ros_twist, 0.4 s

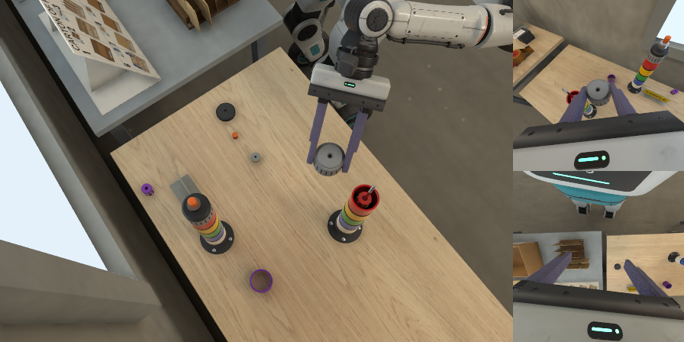R 300 53 483, 0 0 -100, 0 100 0, 128. L 423 611 372, 46 54 -71, 76 -65 0, 54. Base. Camera 632 824 1132, -10 -31 -94, -91 41 -4

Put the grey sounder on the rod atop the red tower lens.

right_twist: {linear: {x: 0.000, y: 0.000, z: 0.000}, angular: {x: 0.00, y: 0.00, z: 0.00}}
right_gripper: {position: 0.128}
left_twist: {linear: {x: -0.104, y: 0.153, z: 0.072}, angular: {x: 0.00, y: 0.00, z: 0.16}}
left_gripper: {position: 0.052}
cmd_vel: {linear: {x: 0.000, y: 0.000}, angular: {z: 0.000}}
